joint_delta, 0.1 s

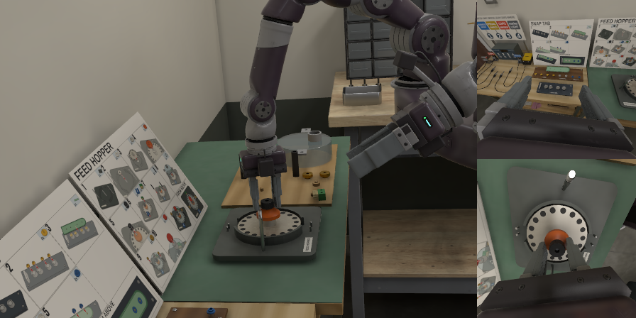R joints -8 48 14 99 1 19 -81, 452 -131 86, 0 0 -100, -100 3 0, 38. L joints 52 -3 32 126 102 52 13, 400 349 338, 85 -15 -50, -29 -93 -23, 94. Torso joints 779. Base. Camera 699 1215 678, -13 -93 -33, -98 18 -10

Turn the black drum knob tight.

R502495507499505496211500 B500500500
